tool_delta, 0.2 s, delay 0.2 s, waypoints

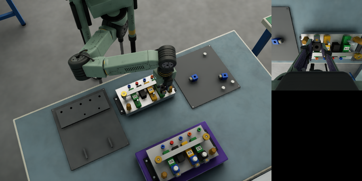R 101 1034 528, 0 100 0, -91 0 -41, 25. Base. Camera 1149, -2 90 44, 100 2 0

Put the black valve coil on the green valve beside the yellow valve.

R500500528499500500475 B500500500
